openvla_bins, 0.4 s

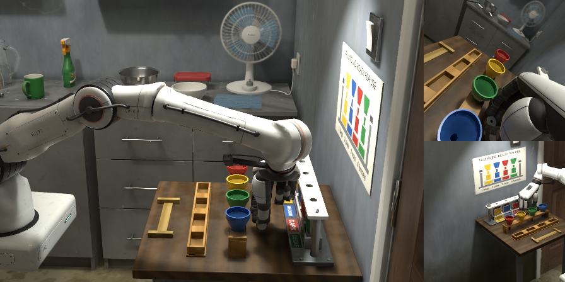R 119 189 1342, -5 93 37, 4 -37 93, 15, tips 22 47 176, 34 83 178, 9 83 178, -14 57 86, -30 57 78. Base. Camera 694, 1 -94 -35

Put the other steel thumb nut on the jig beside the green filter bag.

128 125 127 128 128 128 0 128 128 128 128 128 128 128 128 128 128 129 124 127 129 125 128 128 128
